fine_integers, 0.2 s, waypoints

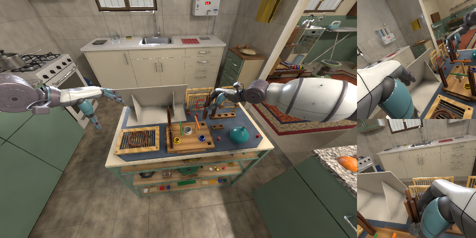R 691 -309 185, 7 65 -76, 99 -15 -5, 15, tips 22 38 153, 30 73 155, 5 75 154. L 646 181 280, 8 -29 -95, -72 65 -25, 119, tips 21 14 152, 30 -130 154, 6 -130 154. Base. Head -14 46. Camera 208 -19 630, 68 -16 -72, -24 -97 0
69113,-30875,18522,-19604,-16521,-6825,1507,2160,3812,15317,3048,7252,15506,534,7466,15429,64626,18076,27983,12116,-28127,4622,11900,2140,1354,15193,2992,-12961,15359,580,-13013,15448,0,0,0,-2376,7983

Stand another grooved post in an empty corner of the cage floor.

68991,-30535,15123,-19605,-16509,-6849,60,2350,5424,14849,2979,6050,15099,565,7020,15243,64645,18078,27972,12115,-28122,4629,11900,2138,1350,15194,2994,-12958,15361,580,-13009,15448,8,-5,0,-2376,7983
